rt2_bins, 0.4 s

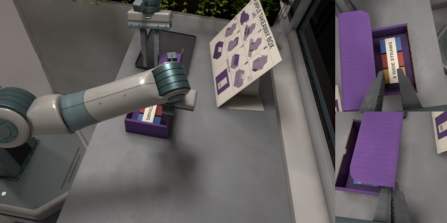R 695 -31 955, 0 44 -90, 100 -1 0, 2. L 602 114 1002, 10 -31 -94, -99 -1 -11, 26. Base. Camera 721 -516 1565, -4 61 -79, 99 16 7

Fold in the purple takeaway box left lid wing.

0 128 128 128 128 128 128 203 140 198 134 122 130 128 203 128 128 128
